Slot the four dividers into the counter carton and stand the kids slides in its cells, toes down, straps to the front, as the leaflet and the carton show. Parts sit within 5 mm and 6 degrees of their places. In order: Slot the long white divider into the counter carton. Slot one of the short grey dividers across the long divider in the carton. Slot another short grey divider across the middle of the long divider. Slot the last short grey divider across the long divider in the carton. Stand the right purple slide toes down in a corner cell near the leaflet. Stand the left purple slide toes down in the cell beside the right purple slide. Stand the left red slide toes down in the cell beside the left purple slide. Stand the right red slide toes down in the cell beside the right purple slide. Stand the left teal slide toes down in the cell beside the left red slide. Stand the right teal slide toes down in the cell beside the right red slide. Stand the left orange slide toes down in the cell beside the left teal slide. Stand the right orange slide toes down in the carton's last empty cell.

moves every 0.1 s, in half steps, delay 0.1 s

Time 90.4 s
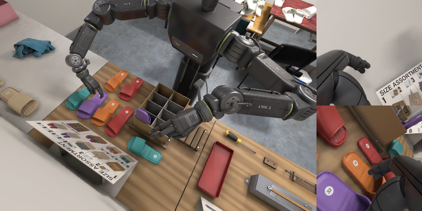C559 R428700380492599485587500451081t512492604i520587605m505586605r491534555l482533550e442626454 L513615295442581502562543566081t513510603i520411605m506411605r492466555l482468550e628601317

hold
R502498500
hold
hold
R501526502 L492496506508492500500t500490501i500506501m500505500
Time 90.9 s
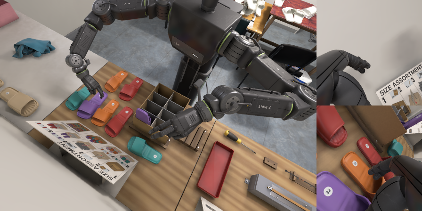C559 R428700380492599485587500451081t512492604i520587605m505586605r491534555l482533550e442626454 L513615295442581502562543566081t513510603i520411605m506411605r492466555l482468550e628601317

R501554504498498500500 L483494512516486500500t500484501i500511501m500511500
R501574504 L471490518527476500500t500485501i500511500m500512500
R501580504 L462488522533472502500t500488500i500507499m500512500
R501574502e514540466 L459486523536468503500t500487500i500507499m500512500e442474484
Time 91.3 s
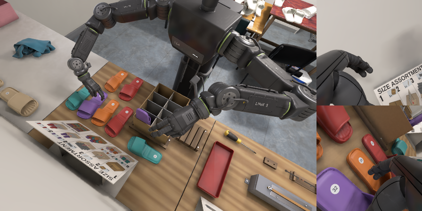C559 R428709380492599485588499452081t512492604i520587605m505586605r491534555l482533550e443631451 L510614297442581505555535576056t513493605i520425606m505424605r492466555l482468550e623600316

R501564502t500504500i500496500m500497500 L459486525539466501500t500493500i500511500m500512500
R501544502t500507500i500494500m500495500 L459486525539466501500t500495500i500511500m500511500
Rt500506500i500494500m500495500 L459488525539466501500t500497500i500505500m500505500
Rt500506500i500494500m500495500 L459486525537466501500t500497500i500505500m500504500
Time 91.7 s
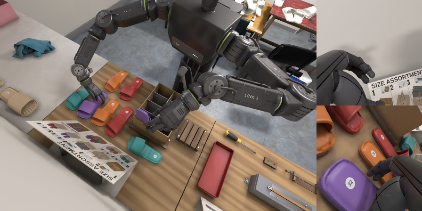C559 R428718380492599485588499452072t512497604i520581605m505583605r491534555l482533550e445636448 L503613301440579511540517590036t513485605i520436606m505438605r492466555l482468550e614596314

Rt500504501i500498501m500499500 L459486525537466501500t500501500i500501500m500501500
Rt500510501i500495501m500496500r500500499l501500499 L459486527539466501500t500496499i499504499m500504499r500500499l500500499
R501494502t501516501i500492501m500493500r500500497l501500498 L459488525539466501500t500498500i500502500m500501500r499500500l500499500
R502466500t501518501i499491501m500492500 L459488525539466501500t500496499i500503499m500502499
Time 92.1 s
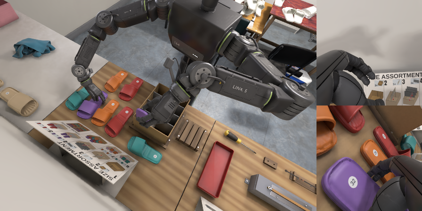C559 R428718380492598485588500452070t512499604i520580605m505582605r491534554l482533549e445636448 L496611305436576516522498597030t513482604i520439605m505440605r492466555l482467550e604592313

R502430500m500491500l501500498 L459488525539466501500t500500501i500500501m500499500r500500501e433474504
R504392501499504498500r500500498l501500498 L459488527539466501500t500501500e436466509
R512366503499508496500i500490501r500500498 L460488527539466501500i500499500l500501500e439458514
R524356504496516491500r500500498l500500498 L460488527539466501500e440454518
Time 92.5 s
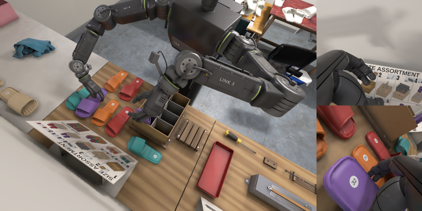C559 R428705380492598484587499451069t513499605i520580605m505581605r492533552l483533546e443628454 L489609308433571520504477597030t513482604i520439606m505440605r492466556l482467550e594587314

R538356503496526485500 L461488526536466503500e443452523
R550366504493534478500m500492500r500500498l500500498 L461488526537466501500e444454526
R559374504492540473500 L461490524539466501500e444456528
R561382502491544471500 L461488524539466501500e443458530
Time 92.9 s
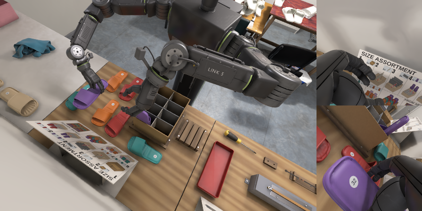C559 R435684381498598482578490438069t513499605i520580605m505581605r492533549l482533544e441619466 L483607312429567521488458590030t513482604i520439605m505440605r492466556l482468550e586580317

R562386499491544471500r500501498l500501499 L461490526539466501500e445460530
R559390494489546471500 L461488526538466503500e447464532
R557392487489546471500 L463490526536466503500e447466532
R552396480489546471500 L468490521533470502500e455470532
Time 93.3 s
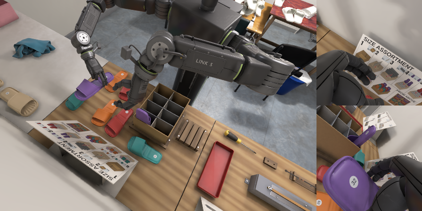C559 R444667380507597476558477422069t513499605i520580605m505581605r492534548l482534543e443613476 L476606316424561521473440575030t513482604i520439605m505440605r492466556l482468550e578574322

R548398470489544471500 L475490517526478502500e462470530
R542402461491544471500 L485494511516486502500
R538404452491544471500
R533408442491544471500
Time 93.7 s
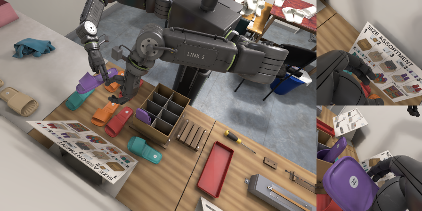C559 R450652374515594469533466412069t513499605i520580605m505581605r492534548l482534543e444610480 L472605318422559520466432565030t513482604i520439605m505440605r492466556l482468550e574570326

R529412431488544472500 L502498500
R524416419488546472500e490452454
R518420410488546472500e490438438 L502498500500500500500
R512424400488546472500e494420424
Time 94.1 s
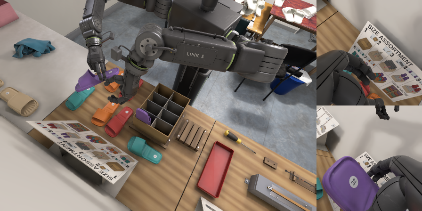C559 R454639362520589460506458409069t513499605i520580605m505581605r492534548l482534543e443603474 L472605318421558520466432565030t513482604i520439605m505440605r492466556l482468550e574570326

R507428393490546473500e499412411
R502430387490544473500e501430403
R501432383490544475500
R500432379488546474500
